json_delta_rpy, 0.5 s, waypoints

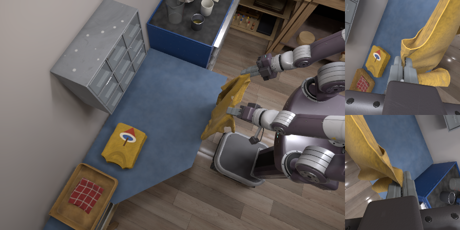R 391 -99 1208, 68 18 -71, 73 -28 62, 6. L 388 96 1205, 67 -19 -72, -74 -28 -61, 6. Base. Camera 496 451 1957, 14 -30 -94, -91 -42 0

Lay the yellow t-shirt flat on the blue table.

{"right": {"position": {"x": -4.2, "y": 1.7, "z": -196.3}, "rotation": {"roll": -5.2, "pitch": 19.7, "yaw": -0.7}, "grip": 0.06}, "left": {"position": {"x": -5.2, "y": -0.7, "z": -195.5}, "rotation": {"roll": 5.6, "pitch": 19.6, "yaw": 1.0}, "grip": 0.03}}
